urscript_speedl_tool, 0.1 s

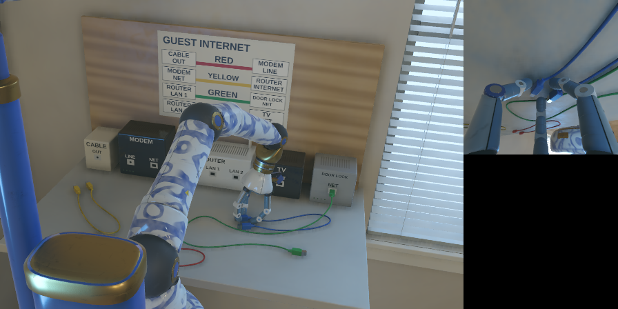R 78 828 1187, -26 95 -15, 19 -10 -98, 33, tips 0 -25 147, 21 12 147, -21 13 146. Base. Camera 848, 2 47 88, 100 -4 0

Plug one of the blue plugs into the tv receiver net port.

speedl(in_tool([0.004, -0.004, 0.008, 0.00, 0.00, 0.00]), a=5)
rq_move(199)
set_thumb([0.000, 0.033, 0.006])
set_index([-0.033, -0.011, 0.000])
set_middle([0.015, -0.015, 0.000])
set_base([0.000, 0.000, 0.00])
